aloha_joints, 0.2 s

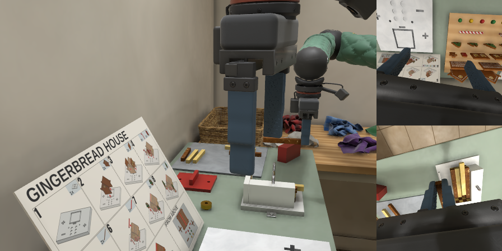R joints 99 34 -94 128 -84 86 -97, 551 -8 164, 0 0 -100, -19 98 0, 12. L joints 29 105 -12 114 109 -100 21, 519 632 347, 0 0 -100, 0 100 0, 110. Torso joints 623. Base. Camera 436 968 453, 42 -87 -25, -90 -43 -2
[0.502, 1.826, -0.215, 1.994, 1.901, -1.742, 0.363, 1.00, 1.731, 0.587, -1.642, 2.227, -1.464, 1.501, -1.701, 0.11, 0.623, 0.000, 0.000, 0.000]

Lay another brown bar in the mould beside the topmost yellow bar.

[0.500, 1.825, -0.212, 1.994, 1.901, -1.743, 0.364, 1.00, 1.717, 0.506, -1.645, 2.242, -1.481, 1.484, -1.606, 0.10, 0.622, 0.000, 0.000, 0.000]
